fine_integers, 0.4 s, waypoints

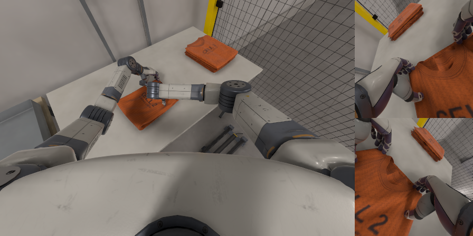R 554 53 854, 0 0 -100, 82 -57 1, 72, tips 15 4 124, 21 90 125, 4 91 126, -12 91 121, -27 91 109. L 691 169 854, 0 0 -100, -70 71 0, 72, tips 14 -3 124, 21 -90 125, 4 -91 125, -12 -91 121, -27 -92 108. Base. Head 0 63. Camera 113 0 1462, 45 0 -89, 0 -100 0
55351,5292,85364,27798,14535,33,7182,1490,362,12418,2081,9028,12548,369,9061,12560,-1237,9126,12120,-2745,9123,10850,69090,16902,85420,11874,-29067,50,7234,1446,-333,12390,2076,-9044,12536,393,-9090,12501,-1243,-9102,12144,-2748,-9199,10799,0,0,0,14,11005

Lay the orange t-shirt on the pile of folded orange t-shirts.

55250,5491,84564,27861,14413,32,7240,1508,355,12487,2077,8984,12556,374,9061,12556,-1237,9131,12116,-2759,9243,10841,68917,17078,84495,11869,-29055,110,7281,1454,-364,12392,2161,-9076,12617,394,-8992,12500,-1241,-9023,12128,-2740,-9206,10795,2,-14,2,-3,10980
